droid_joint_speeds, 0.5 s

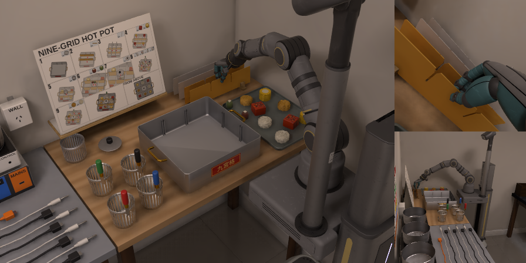R joints 10 42 -1 79 25 19 -32, 657 -80 81, 8 0 -100, 100 0 8, 0, tips 13 35 104, 19 45 105, 5 44 106. Torso joints 519. Base. Camera -623 900 1109, 65 -44 -62, -58 -81 -3

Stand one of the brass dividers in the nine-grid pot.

[-0.17, -0.27, -0.22, -0.19, -0.17, 0.45, 0.31, 1.00, 0.000, 0.000, 0.000, 0.000, 0.000, 0.000, 0.000, -0.002, 0.000, 0.000, 0.000, 0.000, 0.000]
